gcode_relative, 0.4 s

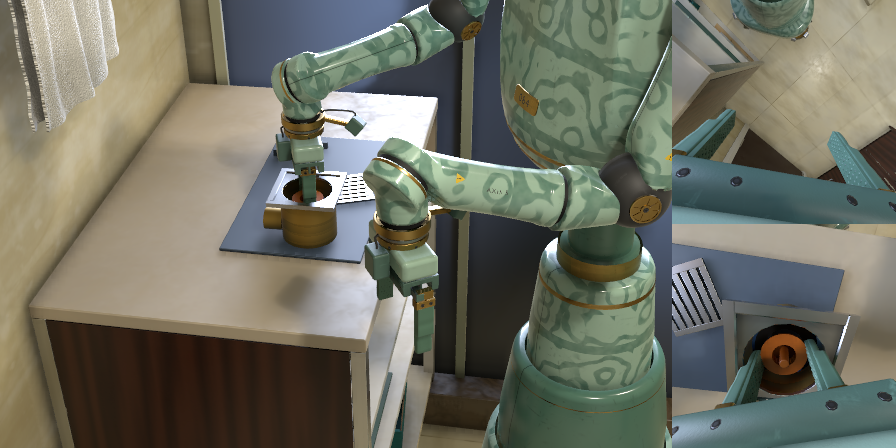R 359 -313 80, 0 0 -100, 22 98 0, 49. L 387 142 164, 0 0 -100, 0 100 0, 110. Base. Camera 837 1184 1048, -28 -79 -55, -93 36 -4

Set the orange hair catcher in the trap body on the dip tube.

T1 G91 G1 X0.3 Y0.0 Z-3.2 A-0.1 B0.4 C0.0 S59.3
